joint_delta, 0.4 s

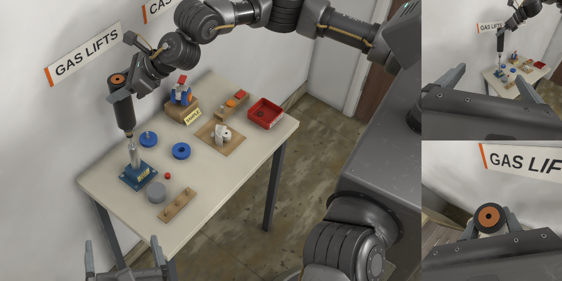R joints 92 3 -78 74 -57 -33 -62, 710 92 363, 69 39 -61, 49 -87 0, 49. L joints -32 60 51 131 -42 15 -119, 427 400 368, 75 -64 -20, -67 -70 -26, 110. Torso joints 737. Camera 63 642 1179, 35 -52 -78, -84 -55 -1

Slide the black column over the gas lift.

R480504487506525488489490 L500500500499500501499500
